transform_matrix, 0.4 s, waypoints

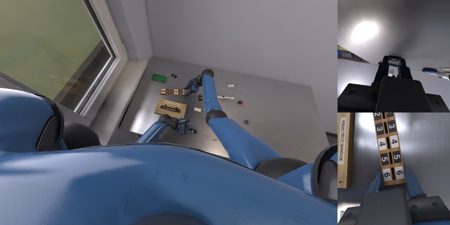R 622 -40 22, -6 50 -87, 99 11 0, 48. L 317 -109 20, 3 -79 -62, 100 4 0, 24. Base. Camera 89 10 768, 41 7 -91, 16 -99 0
right matrix: -0.093 0.994 -0.058 0.622 0.861 0.109 0.497 -0.040 0.500 -0.004 -0.866 0.022; gripper: 0.048
left matrix: -0.024 0.999 0.034 0.317 0.615 0.042 -0.787 -0.109 -0.788 0.002 -0.616 0.020; gripper: 0.024
base: 0.000 0.000 0.000

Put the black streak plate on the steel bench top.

right matrix: -0.093 0.994 -0.057 0.623 0.862 0.109 0.496 -0.040 0.499 -0.003 -0.867 0.022; gripper: 0.068
left matrix: -0.024 0.999 0.035 0.318 0.616 0.042 -0.787 -0.109 -0.788 0.002 -0.616 0.018; gripper: 0.042
base: 0.000 0.000 0.001
